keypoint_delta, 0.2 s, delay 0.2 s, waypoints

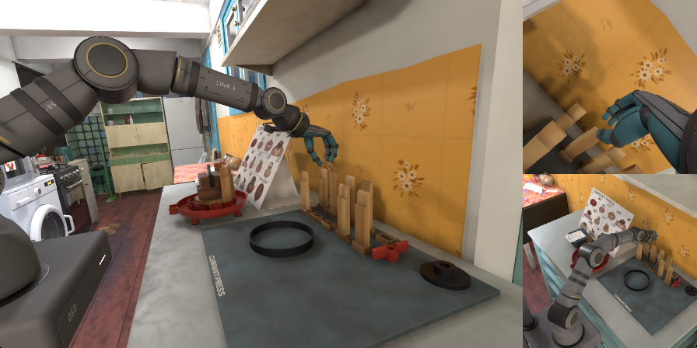R 159 113 664, 26 96 12, 89 -28 36, 16, tips 13 25 104, 18 54 105, 3 54 105. Base. Camera 282, -2 20 98, 100 8 0

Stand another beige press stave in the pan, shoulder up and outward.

R520519498510499499503500492t501499500m500500500 B500499500
